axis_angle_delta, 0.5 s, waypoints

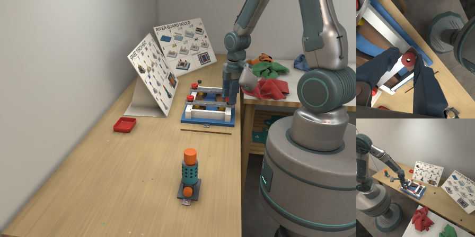R 279 -289 82, 0 0 -100, -46 89 0, 39. Base. Camera 355 831 598, 12 -87 -48, -99 -13 0

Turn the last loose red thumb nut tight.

position: -0.8 -1.7 0.0; rotation: 0.00 0.00 1.00 67.9
base: 0.0 0.0 0.0
